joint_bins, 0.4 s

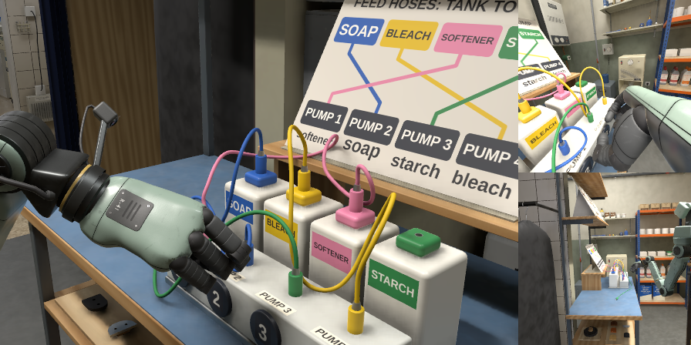R joints 3 18 125 16 -88 40, 668 83 132, 32 59 -75, 92 -37 10, 13, tips 22 33 129, 23 79 131, 8 52 90, -14 48 80. Torso joints 546. Base. Camera 904 -453 443, -31 89 -32, 94 33 0

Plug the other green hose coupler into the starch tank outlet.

140 113 147 207 111 87 29 128 128 128 128 128 128 128 128 128 128 128 128 128 128 128 128
